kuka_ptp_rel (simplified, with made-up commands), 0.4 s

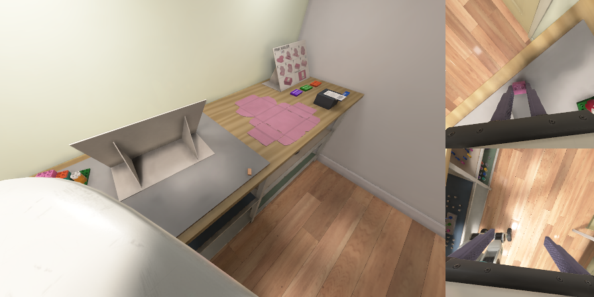R joints 115 79 -87 120 -71 111 -126, 331 -362 306, 0 0 -100, -16 -99 0, 128. L joints 91 139 -117 64 101 -66 -129, -131 730 26, 0 0 -100, 79 62 0, 31. Torso joints 394. Base. Head 30 46. Camera 140 40 565, 60 35 -72, 50 -87 0

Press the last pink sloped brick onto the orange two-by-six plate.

L: PTP_REL {A1 -5.61, A2 1.10, A3 5.93, A4 4.77, A5 1.11, A6 -2.97, A7 3.34}
L: GRIP(0.1)
